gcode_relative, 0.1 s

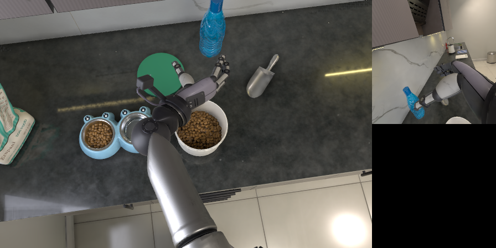R 438 -421 1305, 57 -71 -40, -75 -65 8, 81, tips 13 -10 103, 18 89 104, 3 90 105, -11 90 102. Camera 267 -147 1936, 17 -23 -96, -80 -60 0

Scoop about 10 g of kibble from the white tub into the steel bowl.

G91 G1 X-1.8 Y-5.4 Z-7.0 A-0.8 B2.6 C2.9 S80.6
